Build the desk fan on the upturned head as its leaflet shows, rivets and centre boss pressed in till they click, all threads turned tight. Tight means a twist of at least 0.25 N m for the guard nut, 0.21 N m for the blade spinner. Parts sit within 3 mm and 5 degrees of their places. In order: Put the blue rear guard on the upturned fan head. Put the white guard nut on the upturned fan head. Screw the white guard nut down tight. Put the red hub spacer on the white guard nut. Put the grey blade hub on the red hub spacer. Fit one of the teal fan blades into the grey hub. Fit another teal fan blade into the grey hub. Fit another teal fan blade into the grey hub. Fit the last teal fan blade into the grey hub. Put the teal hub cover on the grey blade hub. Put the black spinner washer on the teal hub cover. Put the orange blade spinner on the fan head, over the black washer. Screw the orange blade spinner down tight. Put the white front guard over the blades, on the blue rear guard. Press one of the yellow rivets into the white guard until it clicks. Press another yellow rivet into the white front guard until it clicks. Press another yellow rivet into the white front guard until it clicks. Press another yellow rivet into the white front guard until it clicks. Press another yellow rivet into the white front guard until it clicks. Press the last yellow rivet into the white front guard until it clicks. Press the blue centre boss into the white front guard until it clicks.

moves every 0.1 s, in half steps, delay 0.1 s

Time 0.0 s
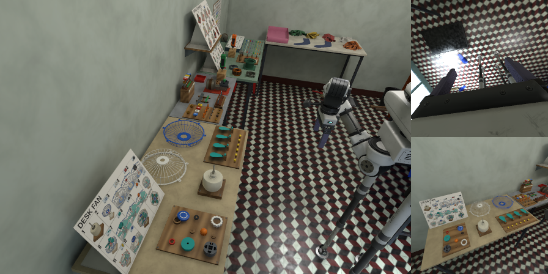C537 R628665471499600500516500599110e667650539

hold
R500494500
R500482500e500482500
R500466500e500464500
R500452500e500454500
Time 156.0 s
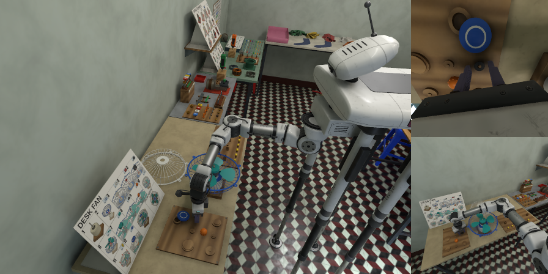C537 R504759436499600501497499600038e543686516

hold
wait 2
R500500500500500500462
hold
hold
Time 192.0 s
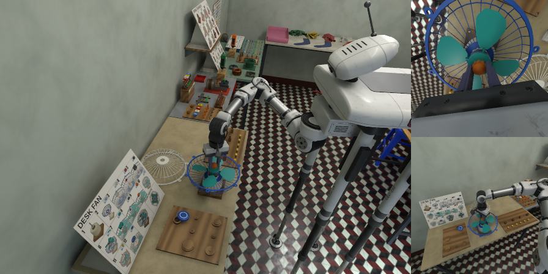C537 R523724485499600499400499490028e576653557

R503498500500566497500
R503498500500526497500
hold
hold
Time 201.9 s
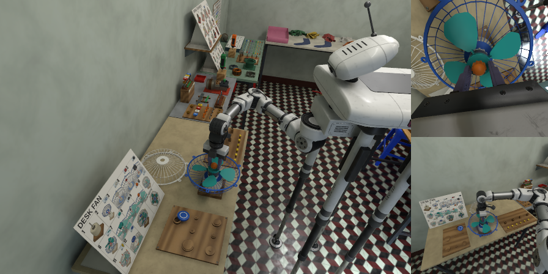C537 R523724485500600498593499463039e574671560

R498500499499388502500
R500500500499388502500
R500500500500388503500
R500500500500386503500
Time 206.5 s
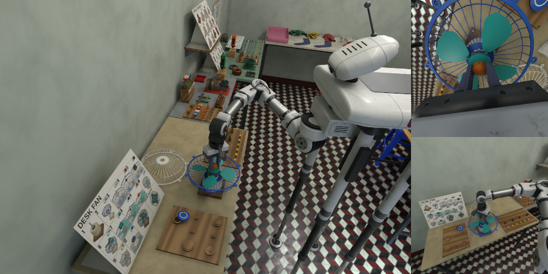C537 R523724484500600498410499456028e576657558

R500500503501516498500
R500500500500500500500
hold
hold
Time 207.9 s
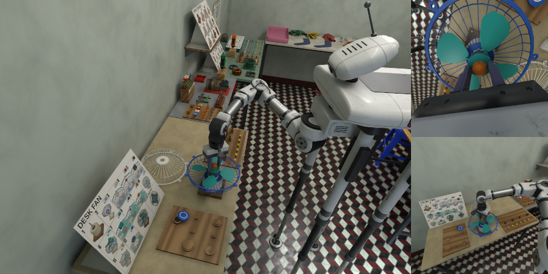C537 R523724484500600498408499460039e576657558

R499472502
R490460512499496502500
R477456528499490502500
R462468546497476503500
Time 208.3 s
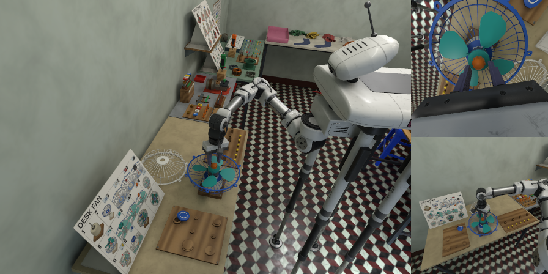C537 R522718486499600498409498458039e577655558

R448484560495458503500
R444498565492444506500
R446506562492438509500
R450512557493434512500
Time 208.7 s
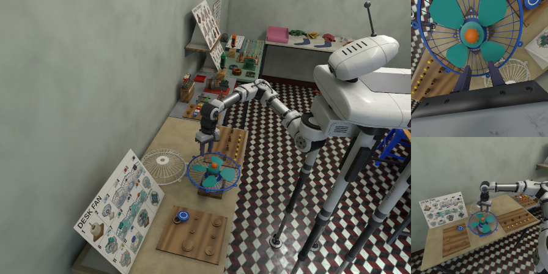C537 R510715500497600492431492428039e580661563

R449514556493434512500
R449518556494434513500
R450520555494434516500
R453520554496434517500
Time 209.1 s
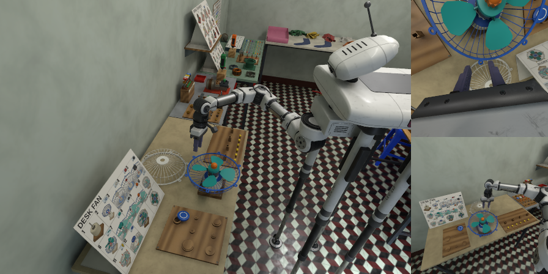C537 R501718510493599486467484407039e581668565

R453522554496434517500
R453524554498434519500
R452526551498436519500
R452528551498436522500
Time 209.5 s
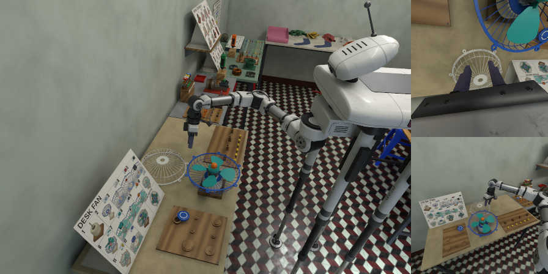C537 R490723523489597478522481404039e580678566

R452530551499436523500
R454532553499436523500
R455534551501436524500
R455540551500438526500
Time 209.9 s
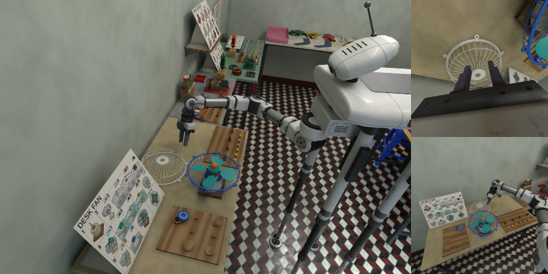C537 R481729533485595472560486421039e578683564

R454546553501440527500
R456554550502452523500
R463560542503468515500
R476556527501482508500
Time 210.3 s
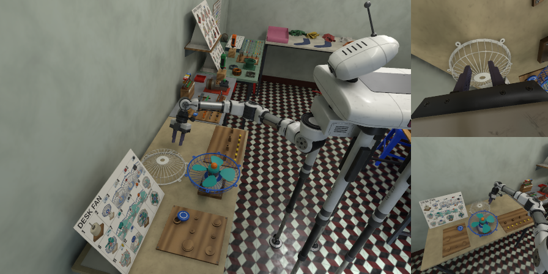C537 R472739544481592466586499449039e573690560

R489544514
R496526505
R499510502
hold
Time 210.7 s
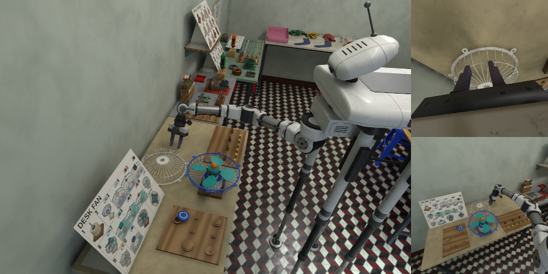C537 R470747547481592466589501454039e570694557

hold
hold
R500500500
hold
hold
R500500500500500500470
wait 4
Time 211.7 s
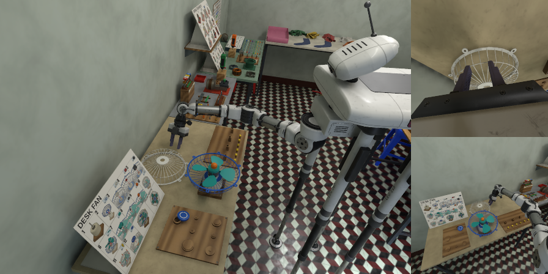C537 R469747547481592466589501454027e570694557

hold
hold
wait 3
R500502500
R500506500
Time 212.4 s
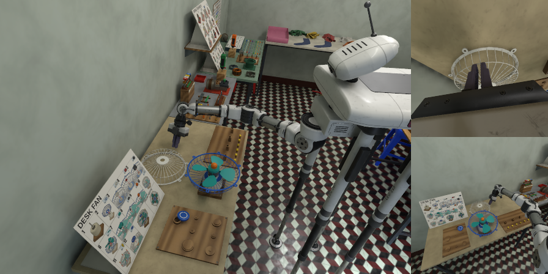C537 R469747547481592466589501454007e570694557

R502510501
R502512501
R503512503
R503510503
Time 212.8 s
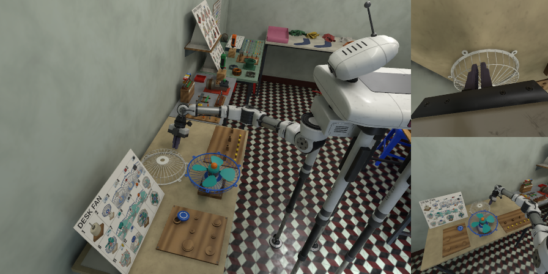C537 R470749547481592466589501454007e570695557

R502510501
R502510501
R500512500
R500512500
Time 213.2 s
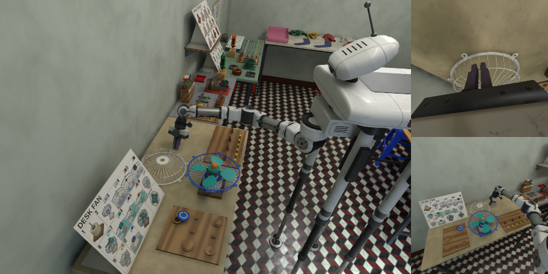C537 R470752547481592466589501454007e571697557

R500512500
R500510500
R500510500
R500512500
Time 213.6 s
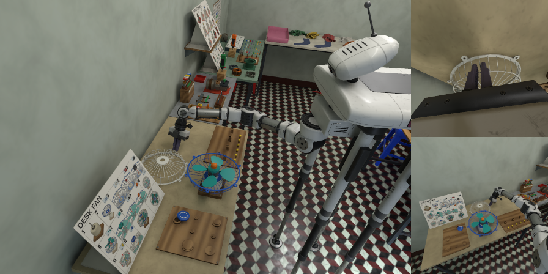C537 R470754547481592466589501454007e571698557

R501512498
R501512498
R500512500
R500510500
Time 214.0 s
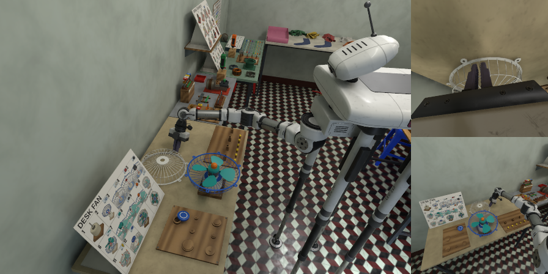C537 R470756547481592466589501454007e571699556

R498508499
R497506495
R495504491
R495504491
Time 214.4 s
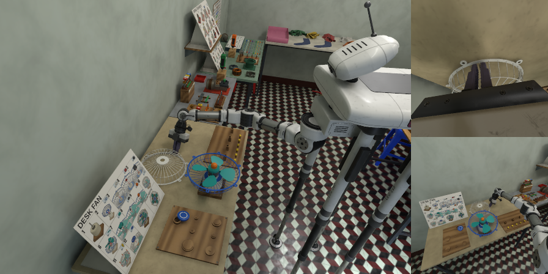C537 R470758546481592466589501454007e570700556

R495504491
R495504491
R495502491
hold
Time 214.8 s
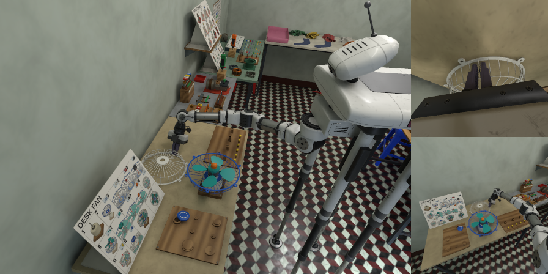C537 R469759544481592466589501454007e569700555

hold
hold
R500500500499500502493
hold
hold
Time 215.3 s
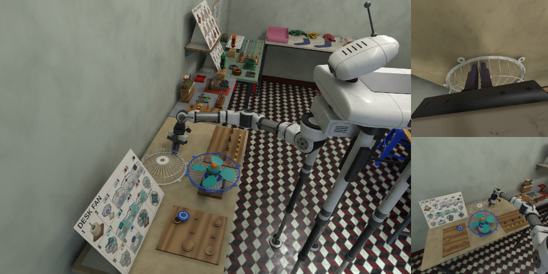C537 R468759544480592465589502454007e569700555

hold
hold
hold
hold
hold
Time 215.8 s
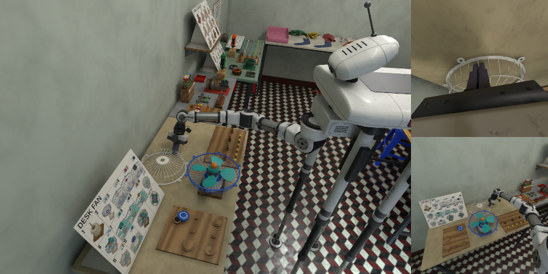C537 R468759544481592465589501454002e569700555

R500500500502500501500
hold
hold
R500492503
R501482506
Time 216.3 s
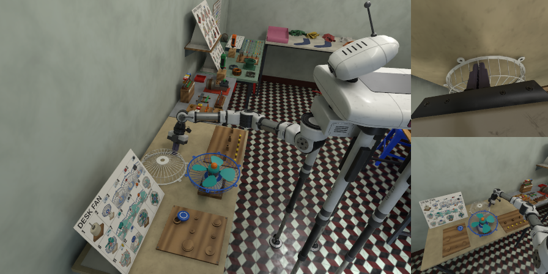C537 R469759544481592465589501454002e569700555

R501466508
R501454511
R503440515
R504432514
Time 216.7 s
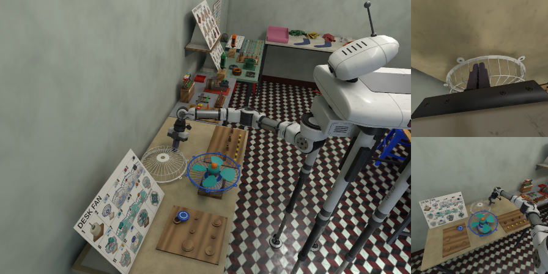C537 R469752546480592466589502454002e570696557

R505418509
R506410502497500500500
R511404496
R519404490
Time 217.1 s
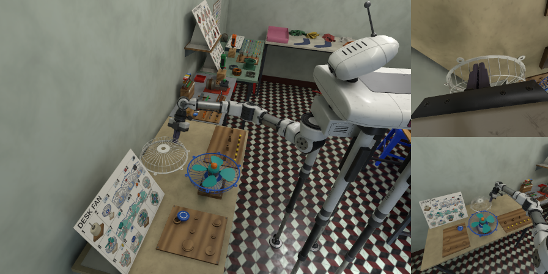C537 R470734547480592466589502454002e571687559

R531406481
R542412477
R553422471496498499500
R563434464e547488531
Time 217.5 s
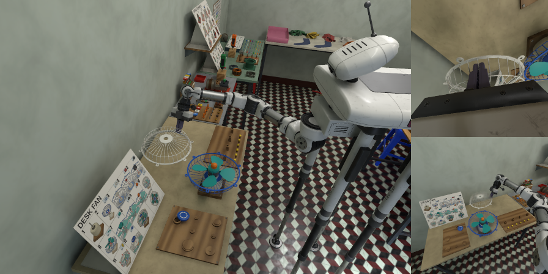C537 R476718544480592466589502454002e576681563

R573450459
R581462455
R585474453
R586484452
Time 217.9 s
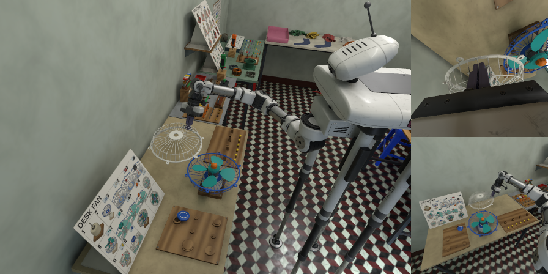C537 R491706536481592465589501454002e587678570

R588496450496498499500
R588506450
R585516451
R585520451
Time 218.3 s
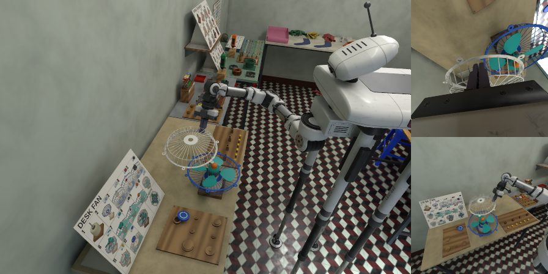C537 R511706524481592465589501455002e603681576

R582526454
R577532457496500499500
R566536461
R555536468
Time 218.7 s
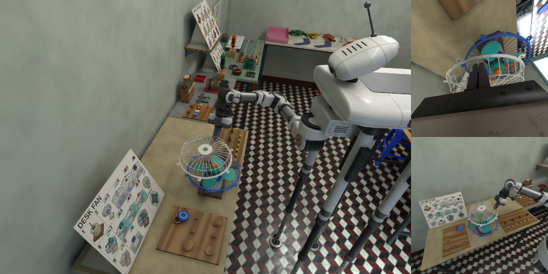C537 R526711516482592464589500455002e612684578

R543536476497498500500
R531534481
R517530488
R508524496501500498500
